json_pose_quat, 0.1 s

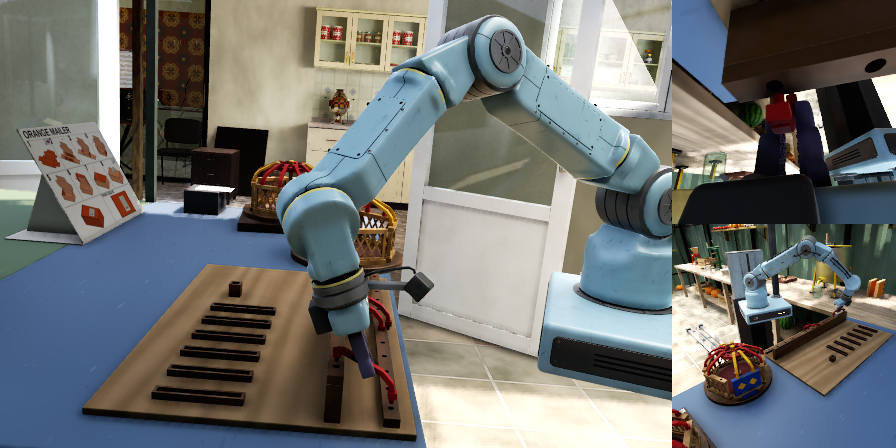R 376 455 78, -35 -13 -93, 34 -94 0, 9. Base. Camera 188 1093 393, 35 -91 -21, -93 -37 7
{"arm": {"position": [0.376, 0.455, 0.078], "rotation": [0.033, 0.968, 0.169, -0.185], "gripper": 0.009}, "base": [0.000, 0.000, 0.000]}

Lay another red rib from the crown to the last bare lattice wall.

{"arm": {"position": [0.387, 0.428, 0.103], "rotation": [0.028, 0.972, 0.139, -0.186], "gripper": 0.000}}
